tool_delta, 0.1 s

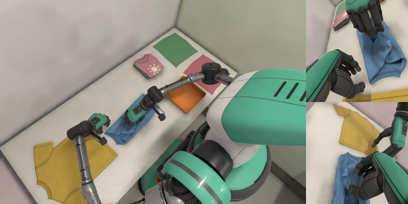R -3 891 340, 2 100 1, -88 2 -47, 27, tips 15 26 124, 21 68 125, 4 68 125, -13 68 122, -28 70 109. L -165 898 307, 1 100 -1, -46 -1 -89, 27, tips 15 -26 124, 21 -68 125, 4 -68 125, -12 -69 122, -27 -71 110. Base. Camera 992, 9 88 46, 100 -10 0

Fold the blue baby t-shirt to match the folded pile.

R514531501498500485501t500500500i500500500m500500500r500500500l500500500 L498502505501500513501t500500500i500500500m500500500r500500500l500500500 B500500500
